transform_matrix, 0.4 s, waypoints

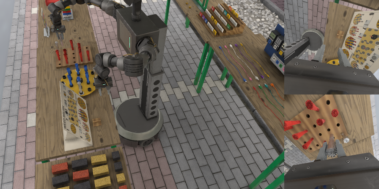R 527 -551 1006, 0 0 -100, 91 -42 0, 26. L 420 319 1124, 0 0 -100, 98 -19 0, 42. Base. Camera 703 1362 2343, -31 -58 -75, -90 43 4
right matrix: 0.423 0.906 0.003 0.527 0.906 -0.423 -0.002 -0.551 -0.001 0.004 -1.000 1.006; gripper: 0.026
left matrix: 0.192 0.981 -0.001 0.420 0.981 -0.192 0.002 0.319 0.002 -0.002 -1.000 1.124; gripper: 0.042
base: 0.000 0.000 0.000

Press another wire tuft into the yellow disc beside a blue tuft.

right matrix: 0.422 0.907 -0.001 0.585 0.907 -0.422 -0.001 -0.412 -0.001 -0.001 -1.000 1.037; gripper: 0.013
left matrix: 0.192 0.981 -0.001 0.420 0.981 -0.192 0.002 0.319 0.001 -0.002 -1.000 1.123
